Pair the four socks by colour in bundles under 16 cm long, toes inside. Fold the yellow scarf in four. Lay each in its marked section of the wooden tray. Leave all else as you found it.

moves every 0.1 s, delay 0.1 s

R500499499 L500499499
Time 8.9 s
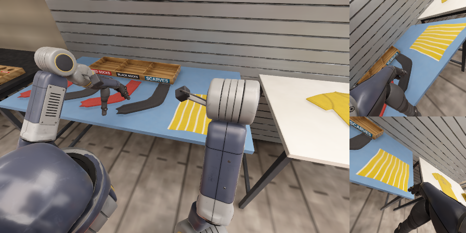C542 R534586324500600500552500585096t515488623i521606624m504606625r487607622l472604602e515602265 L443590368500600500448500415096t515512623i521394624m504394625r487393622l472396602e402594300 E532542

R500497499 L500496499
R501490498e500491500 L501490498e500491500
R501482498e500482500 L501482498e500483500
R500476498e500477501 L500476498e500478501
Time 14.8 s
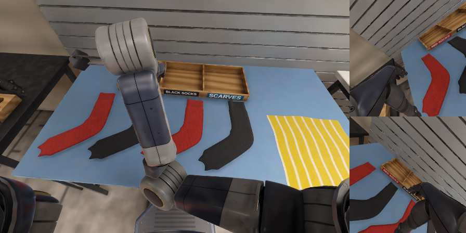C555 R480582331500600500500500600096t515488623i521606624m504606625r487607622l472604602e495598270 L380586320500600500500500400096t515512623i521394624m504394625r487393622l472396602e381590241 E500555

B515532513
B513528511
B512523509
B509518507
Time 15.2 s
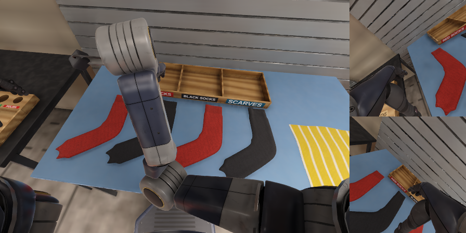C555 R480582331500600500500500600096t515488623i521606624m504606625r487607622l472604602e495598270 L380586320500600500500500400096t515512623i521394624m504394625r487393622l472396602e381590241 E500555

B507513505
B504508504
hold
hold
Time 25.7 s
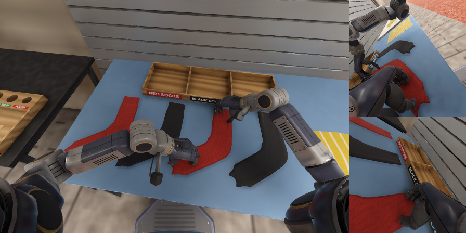C555 R555640349500600500440500580048t515516624i521578626m504578625r488579622l473581609e607606263 L508639296500600500401500489047t515484624i521422626m504422625r488421622l473419609e410612282 E500555

R499503499 L499501499
R499502499 L499501499
R500502499 L500502499
Rm500501500 L500502499
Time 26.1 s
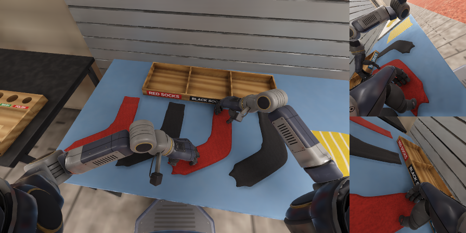C555 R555641350500600500440500580048t515515624i521578626m504578625r488579622l473581609e607607263 L508639296500600500401500489047t515484624i521422626m504422625r488421622l473419609e410612282 E500555

L500502500
hold
L499501499
hold
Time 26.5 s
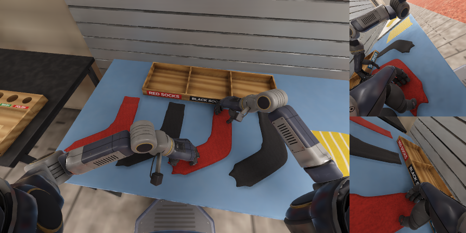C555 R555641350500600500440500580048t515515624i521578626m504578625r488579622l473581609e607607263 L508640296500600500401500489047t515484624i521422626m504422625r488421622l473419609e410612281 E500555

hold
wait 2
Rm500501501 L500503500m500499500
L500505500
Ri500500499
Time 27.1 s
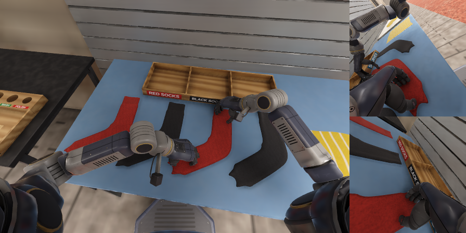C555 R556641350500600500440500580048t515515624i521578626m504578625r488579622l473581609e607607263 L508641296500600500401500489047t515484624i521422625m504422625r488421622l473419609e409612281 E500555

R499503499
Rm500502501
Li500499500
Ri500500501 Lt500501500
hold
Lm500498501
hold
Rm500503501 L499504499
hold
Lm499497501
hold
Rt500501500
Li501498500m500497501
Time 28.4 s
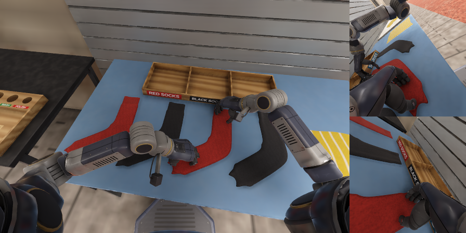C555 R555641350500600500441500580048t515515624i521578626m504578625r488579622l473581609e607607263 L508641296501600500401501489048t515484624i521421625m504422625r488421622l473419609e409612281 E500555

Rm500504501
hold
Rt500505500i500495500m500496500r500495500l500495500 Lt501495500i500504500m500504500r500505500l500504500
Rm500495500
Ri500494500r500495500 Lt500495500i500505500m500505500r500505500l500504500
Rt500505500i500494500m500495500r500495500l500495500 Lt500496500i500504500m500504500r500505500l500504500
Ri500494500m500495500r500495500 Lt500496500i500505500m500504500r500505500l500504500
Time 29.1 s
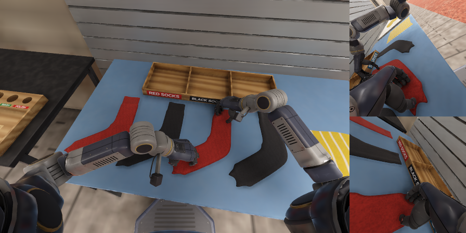C555 R555641350500600500440500580041t515518624i521574626m504574625r488575622l473577609e607607263 L508641296501600500401501489042t515482624i521424625m504425625r488426622l473423609e409612281 E500555

Rt500505500i500494500m500495500r500495500l500495500 Lt500496500m500504500r500505500l500504500
Rt500505500i500494500m500495500r500495500l500495500 Lt500496500i500504500m500504500r500505500l500505500
Rt500505500i500494500m500495500r500495500l500495500 Lt501495500i500504500m500504500r500505500l500505500
Rt500506500i500494500m500495500r500495500l500495500 Lt501495500i500504500m500504500r500505500l500505500
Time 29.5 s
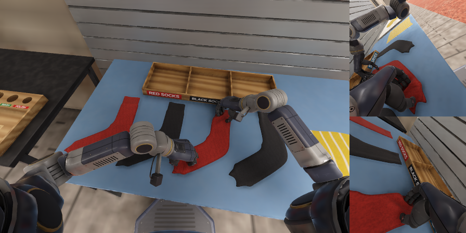C555 R555641350500600500440500580032t515521625i521567626m504568625r488569622l473571609e607607263 L508641296501600500401501489035t514479624i521428625m504430625r488431622l473428609e409612281 E500555

Rt500506500i500494500m500495500r500495500l500495500 Lt501495500i500504500m500504500r500505500l500505500
Rt500506500i500494500m500495501r500495500l500495500 Lt500495500i500504500m500504500r500505500l500505500
Rt500506499i500494499m500495500r500495500l500495500 Lt500495500i500504501m500504501r500505500l500505500
Rt500507500i500494500m500495500r500495500l500495500 Lt500494500i500504501m500504501r500505500l500505500
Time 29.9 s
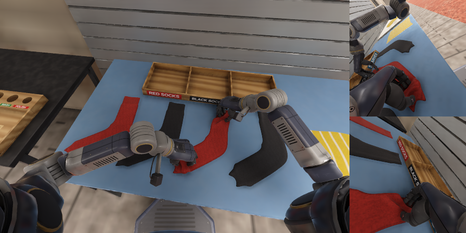C555 R555641350500600500440500580020t515526625i521560626m504562625r488562622l473565609e607607264 L508641296500600500401500489027t515475625i521432625m504434625r488438622l472434609e409612281 E500555

Ri500494500m500495500r500495500l500495500 Lt501494500i500505500m500504500r500505500l500505500
Rt500505500i500495500m500495500r500494500l500495500 Lt500495500i500507500m500505500r500505500l500506500
R500503499t500507499i500494499m500495500r500494500l500495500 Lt500495500i500507500m500506500r500505500l500506500
Rt500507499i500494499m500495500r500494500l500495500 Lt500495500i500506500r500505500l500506500
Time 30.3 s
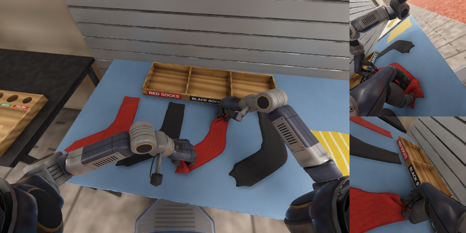C555 R555641350500600500440500580008t515531625i521554626m504556625r488556622l472559609e607607264 L508641296501600500401501489016t515469625i521437626m504439625r488444622l472441609e409612281 E500555

Ri500495499m500495500r500494500l500495500 Lt500494500i500508500m500505500r500506500l500506500
Rt499505500i500496499m500495500r500494500l500495500 Lt500494500i500508500m500506500r500506500l500506500
Rt499501500m500495500l500495500 Lt500494500i501503499
Rt501514495i499492497m500497498 Lt500493499m500506499l501503500
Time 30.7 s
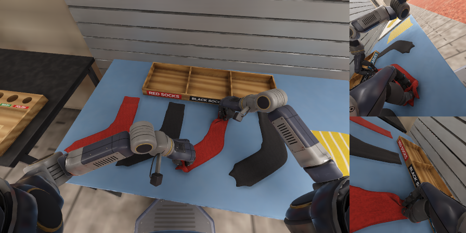C555 R555641350500600500440500580001t515534625i521550626m504550625r488549622l472553609e607607264 L508640296501600500401501489005t515464625i521443627m504444626r488450622l472448610e409612281 E500555

Rt502528489i498484493m501494496 Lt501491499m500506499
Rt504538481i497479489m501491494 Lt501494499i500500499m500506499
Ri497479490m501491495 Lt502486495i499508498m500503498
L499505500t504473488i499516495m501507496
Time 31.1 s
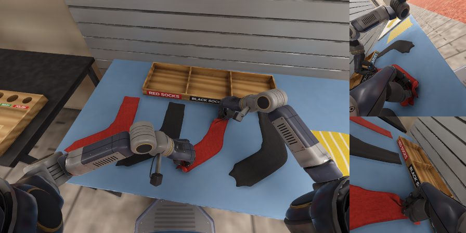C555 R555641350500600500440500580000t516536625i521550626m505549625r488547622l472549609e607607264 L508640296501600500401501489001t514461626i521443626m504448626r488453622l473451610e409612281 E500555

Lt506462480i498522491m501510494
hold
Rt504537481m499490495
R500499499 L499501499
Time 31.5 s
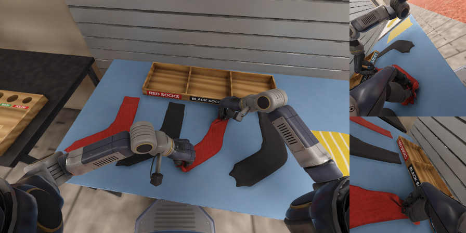C555 R555641350500600500440500580000t516536625i522550625m506549625r488547622l472549609e607607263 L508641297501600500401501489000t515460625i523446626m503448625r488453622l473451610e410612281 E500555

R500492499i496479489 L499494499
R498481500t504538481 L497483499
R494469500 L494471499
R489463500 L489465500
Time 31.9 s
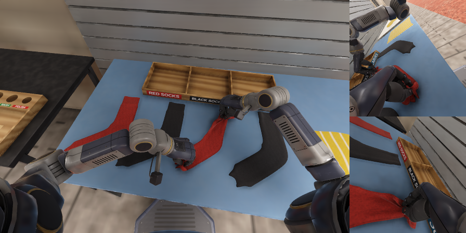C555 R555637349500600499440500580000t515537624i522550626m502547624r488546622l472549609e608606264 L507637296500600500401500489000t516458625i523446626m503449625r488453622l473451610e410611282 E500555

R483463502e505480524 L484463502
R480467503t505536482 L481467502
R482475503 L482475502
R487484501 L487485501
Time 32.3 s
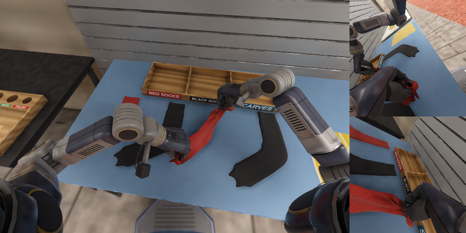C555 R549622351500600500440500580000t515538624i522550626m502548625r488546622l472549609e610598274 L501622297500600500401500489000t516458625i523446626m503449625r488453622l473451610e407606287 E500555

R494492499 L494493500
hold
R500500499
hold
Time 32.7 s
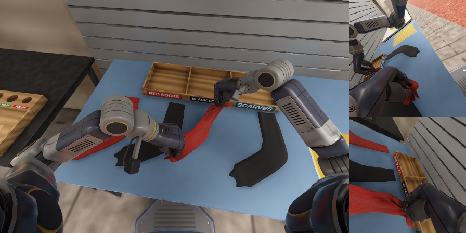C555 R546617351500600499440500580000t515538624i522551626m502548625r488546622l472549609e609596277 L498618298500600500401500489000t516458625i523446626m503449625r488453622l473451610e405604287 E500555

hold
hold
R500500500
hold
R500500499
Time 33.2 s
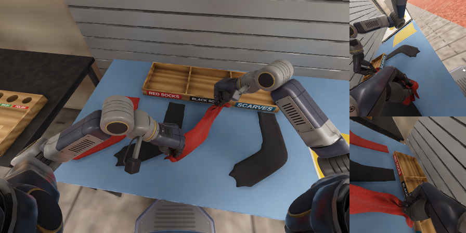C555 R546618351500600499440500580000t515538624i522551626m502548625r488546622l472549609e609596277 L498618298500600500401500489000t516458625i523445626m503449625r488453622l473451610e405604287 E500555

hold
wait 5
R489500500 L490500499
R478500501 L479500499
R465499501500499500500 L467500500e476501469
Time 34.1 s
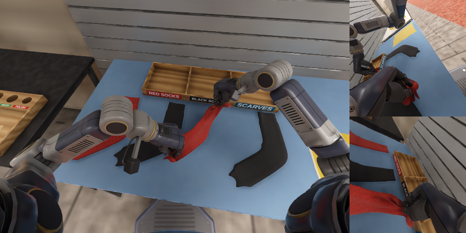C555 R544618351500600499441500580000t515538624i522551626m502548625r488546622l472549609e608596278 L496618298500600500401500489000t516458625i523445626m503449625r488453622l473451610e404604286 E500555

R456499502500498500500 L459500500500499500500e473500460
R451500503 L454501500
R450501503501499500500e476493532 L453501500
R450501503501498500500 L452500501500499500500
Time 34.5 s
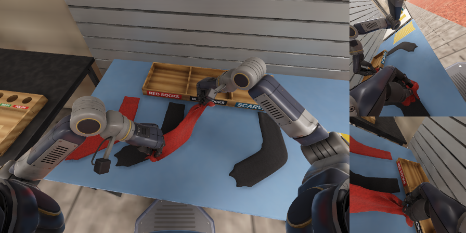C555 R526618353500600499439501579000t515538624i522551626m502548625r488546622l472549609e601595290 L480618298500600500401500488000t516458625i523445626m503449625r488453622l473451610e394605268 E500555

R451500503 L452500501
R451500503500499500500 L452501501500499501500
R451500503500499500500e466491526 L452501500500499501500
R451500503501498500500e465490523 L453500500
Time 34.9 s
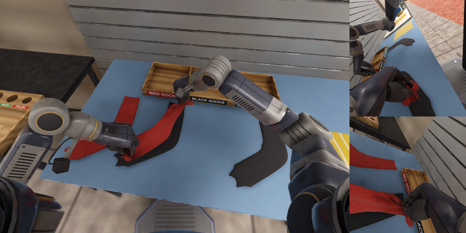C555 R504618354500600499437501578000t515538624i522551626m502548625r488546622l472549609e588592303 L459618299501600500401501486000t516458625i523445626m503449625r488453622l473451610e390605248 E500555

R451500502e462492520 L453500501500499501500
R451500502501499501500e461493517 L453502501
R452502504500499501500e460491515 L453504502
R453506506500498500500 L455508504499499500500
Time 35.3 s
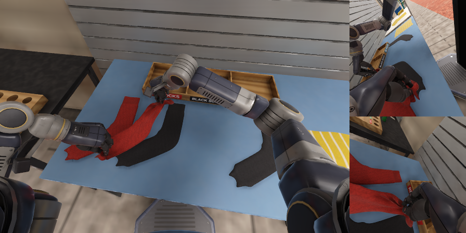C555 R482619356501600500436501576000t515538624i522551626m502548625r488546622l472549609e571588312 L438619299500600501401501485000t516458625i523445626m503449625r488453622l473451610e389603235 E500555

R454511508 L457512507e497494493
R458516510501499501500 L462517509500499501500e497495497
R464520512501498501500 L467521510e499499501
R471523512 L474522511500499501500e500501505
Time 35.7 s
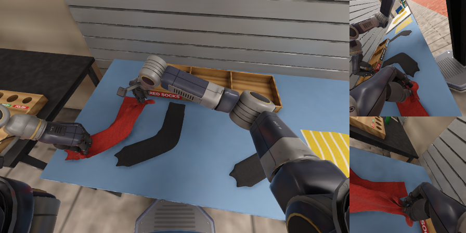C555 R462624359501600499434501575000t515538624i522551626m502548625r488546622l472549609e553585316 L419625302501600500401501484000t516458625i523445626m503449625r488453622l473451610e389601231 E500555

R478523512501499501500 L479521511e499501506
R483521510501499501500 L484519510501499501500e499501506
R487517508 L488515508
R491512506501499500500 L491511505
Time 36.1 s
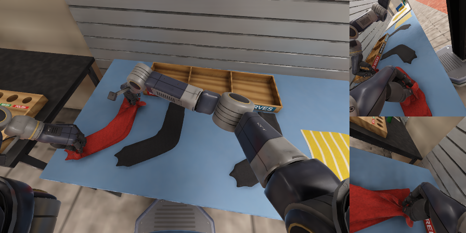C555 R450634365500600500432501574000t514538624i522551626m502548625r488546622l472549609e541585315 L408634307500600500402501482000t516458625i523445626m503449625r488453622l473451610e389602233 E500555

R494509504 L494508503
L497503501
L500500500
hold
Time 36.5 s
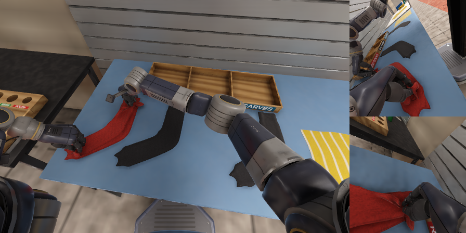C555 R447638367501600500432500573000t514539624i522551626m502548625r488546622l472549609e536586313 L405638309500600500402500482000t516458625i523445626m503449625r488453622l473451610e389602235 E500555

hold
L501499499500499500500
hold
hold
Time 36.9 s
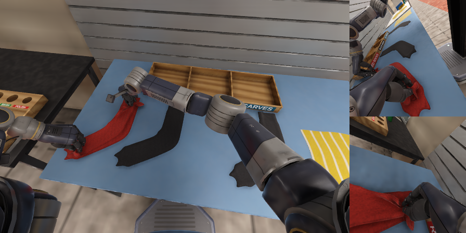C555 R447638367500600500432500573000t514539624i522551626m502548625r488546622l472549609e536586313 L405638309500600500402500482000t516458625i523445626m503449625r488453622l473451610e389602235 E500555

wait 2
Rt504531485i496481491m503494496r500503500l500502500 Lt503469484i496517492m502507496r500498500l499498500
Rt502513494i498497497m502504499r499511501l498509501 Lt501489494i498504497m501496499r499489501l497488501
Rt501490500i499513501m500519502r499520500l499520501 Lt500512499i499489499m501485500r499477502l498482501
Rt500482501i499520500m500522500r500521500l500522500 Lt501521500i502484499m501481500r500481501l500480500
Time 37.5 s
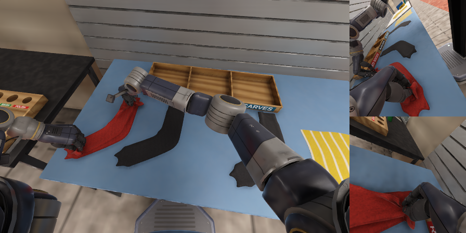C555 R447638367501600500432500573000t514539624i522552626m504552625r487553622l471554610e536586313 L405638309500600500402500481000t514457624i520443626m503446625r487447622l471445610e389602234 E500555

Rt501479501i499520500m500520500r501515500 Lt500524501i501483500m501482500r501490499l501488499
Rt500487500i499513499m501509499r501509499 Lt500515501i500490500m500491500r501494498l501493499
Rt500496500i499504500l501503499 Lt500505500i500497500l501495499
Rt500501500 Li500501500m500501500
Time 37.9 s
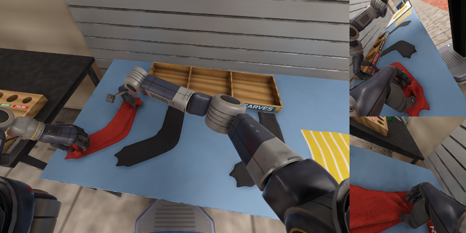C555 R447638367501600500432500573037t515521624i521572625m504573625r488571622l472573610e536586313 L405638309500600500402500481037t515479624i521427625m504427625r488431622l471429610e389602234 E500555

R503493499i500499500 L501498499t500499500r500498500
R505482499 L501495500
R511470498 L502491500
R518461497 L504488500
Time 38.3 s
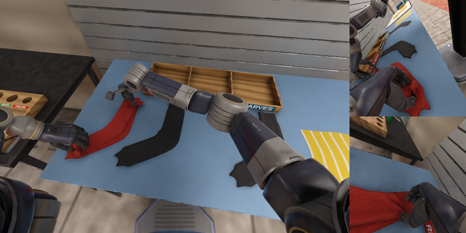C555 R448633367500600501432500573035t515522624i521572625m504572625r488573621l472574609e537585314 L405637310500600500402500481036t515479624i521428625m504428625r488428622l472426609e388602235 E500555

R529459497e527487509 L505486501
R539465496499499500500 L506484502500499500500
R546475495t500493500i500507500m500506500r500506500l500506500 L509482504500497500500t500509500i500491500m500491500r500491500l501493500
R551486494 L511482505500494500500t500511500i500488500m500489500r500488500l501489500
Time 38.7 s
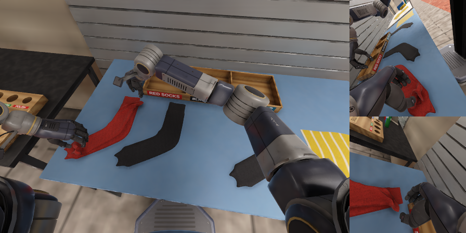C555 R462617366500600501431500573035t515522624i521572625m504572625r488573621l472574609e550581317 L407631311500600500402500480036t515479624i521428625m504428625r488428622l472426609e387600236 E500555

R554494493t500494500l500506500e546508493 L514485507500491500500i500490500r500490500
R555497494e546509489 L517489508500489500500l500494500
R555499494e544510485 L519493509500489500500
R554500494e542510482 L520497510500490500500
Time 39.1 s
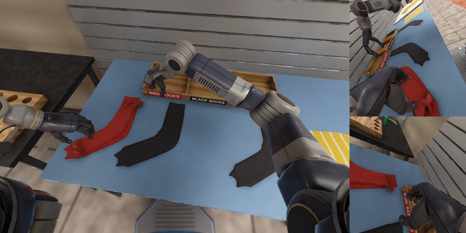C555 R485614364500600500431500572048t515515624i521578625m504578625r488578621l472581609e570584314 L413625314500600500406500467057t515489624i521417625m504417625r488417622l473414609e386600238 E500555

R554500494e539509480 L520500510500490500500e502503504
R554499494e537509477 L520503510500489500500e503505503
R554498494e535508475 L519504510500489500500e504507504
R554498494e533507474 L519505509501489500500e505508504
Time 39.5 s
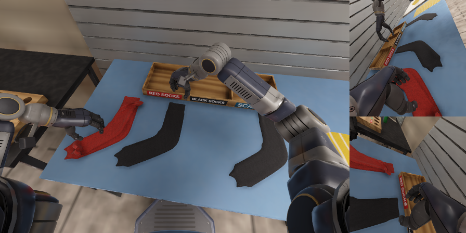C555 R509614361500600500431500572048t515515624i521579625m504578625r488579621l472581609e587589305 L422626319500600500412500452058t515490624i521417625m504417625r488416622l473414609e388602239 E500555

R554499494e530507472 L517506508501490500500
R554499494e527506471 L515506507500490500500
R554498494e524505471 L513506507500489500500
R553499494e521504472 L512507505500489500500
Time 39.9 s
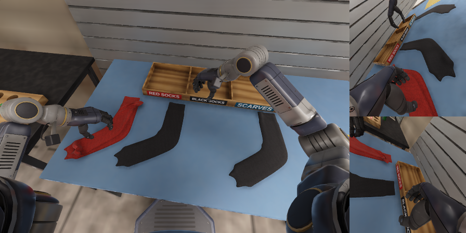C555 R532613359500600500431500572048t515515624i521579625m504578625r488579621l472581609e601592293 L429628323500600500421500438058t515490624i521417625m504417625r488416622l473414609e390605240 E500555

R550499494e518503475 L510507504500489500500
R546498495e514502478 L508506504501490500500
R538498496e510501483 L506505503501491500500
R528499497e507500488 L505504502500493500500
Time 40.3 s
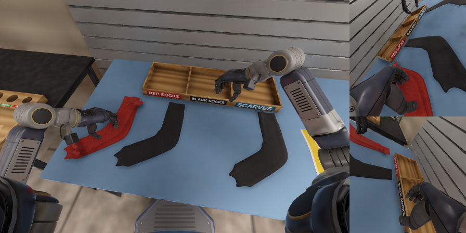C555 R554613357500600500431500572048t515515624i521579625m504578625r488579621l472581609e609594281 L432631326500600500432500426058t515490624i521417625m504417625r488416622l473414609e393609240 E500555

R517500498e504500493 L503503501500496500500
R507499499e502499498
hold
hold
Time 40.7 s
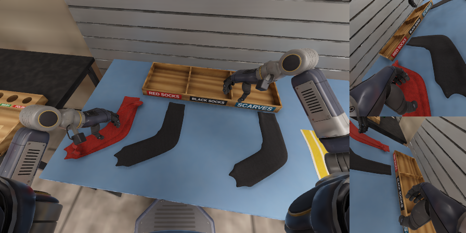C555 R560613357500600500431500572048t515515624i521579625m504578625r488579621l472581609e611594277 L434632326500600500436500423058t515490624i521417625m504417625r488416622l473414609e394610240 E500555

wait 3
R499500499 L500500498
hold
R499500499500500501500
hold
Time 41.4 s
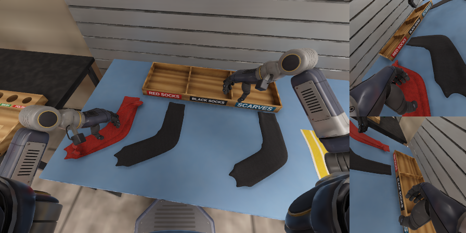C555 R560613357500600500431500572048t515515624i521579625m504578625r488579621l472581609e611594277 L434632326500600500436500423058t515490624i521417625m504417625r488416622l473414609e394610239 E500555

R500499499
L500500499
L499506499
L499512500
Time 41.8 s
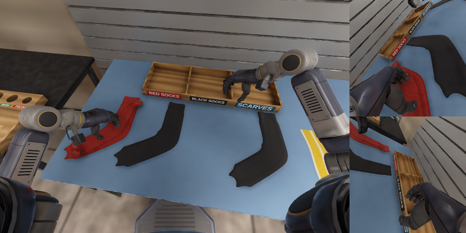C555 R559613357499600500431500572048t515515624i521579625m504578625r488579621l472581609e611594277 L434633326500600500436500423058t515490624i521417625m504417625r488416622l473414609e394610239 E500555

L498514501
L498514500
L499511500
L500508500
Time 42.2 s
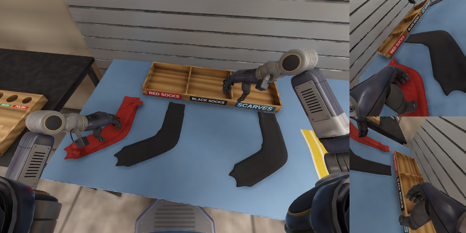C555 R559613357499600500431500572048t515515624i521579625m504578625r488579621l472581609e611594277 L433639327500600500436500423058t515490624i521417625m504417625r488416622l473414609e397612238 E500555

hold
hold
L499502499m500499501
L499503499t500494500i500504500m500503501r500504500l500504500
L500503499i500505500m500504500r500505500l500505500
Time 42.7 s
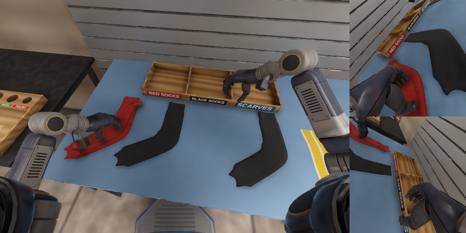C555 R559613357499600500431500572048t515515624i521579625m504578625r488579621l472581609e611594277 L433640327500600500436500423058t515490624i521417625m504417625r488416622l473414609e398613237 E500555

Lm500505500r500505500
Lt500495500i500505500m500505500r500505500l500504500
L499503499i500505500r500505500l500505500
Lt500496500i500505500m500504500r500505500
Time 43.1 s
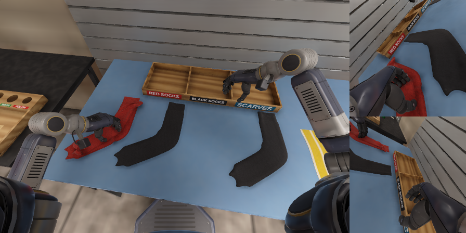C555 R559613357499600500431500572048t515515624i521579625m504578625r488579621l472581609e611594278 L433640327500600501436501423050t515486624i521421625m504422625r488422622l473419609e398613237 E500555

Lt500496500i500504500m500504500r500505500l500504500
Lt500496500i500504500m500504500r500505500l500505500
Lt501495500i500504500m500504500r500505500
Li500504500m500504501r500505500l500505500
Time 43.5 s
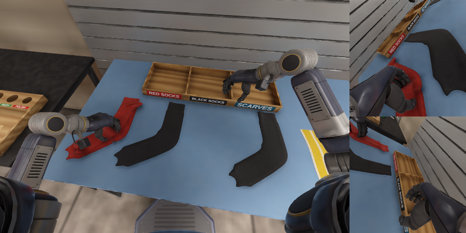C555 R559613357499600500431500572048t515515624i521579625m504578625r488579621l472581609e611594278 L433640327500600501436501423042t514483624i521426625m504426625r488428622l473425609e398613237 E500555

Lt501495500i500504500m500504501r500505500l500505500
Lt500495500i500504500m500504500r500505500l500505500
Lt500495500i500504500m500505500r500505500l500505500
Lt500495500i500504500m500505500r500505500l500505500
